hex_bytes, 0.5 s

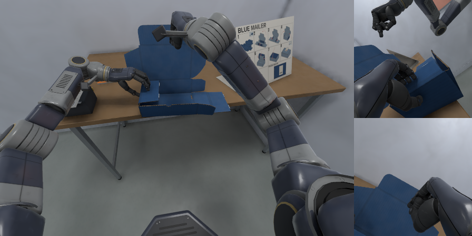R -16 172 516, -30 73 62, -12 -67 73, 0, tips 21 44 81, 17 46 124, 6 44 74, -10 40 66, -22 39 60. L -149 360 484, 58 82 4, -81 58 -5, 40, tips 15 -19 125, 21 -74 125, 4 -74 125, -12 -75 122, -28 -77 109. Base. Head -8 48. Camera 1240, 0 74 67, 100 0 0

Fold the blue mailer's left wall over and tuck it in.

85D99875B672742891FFF8008008008008008008008008008008008008008008008008008008008008009A98008008008008008008047FD80C800800800800800800800800800800800
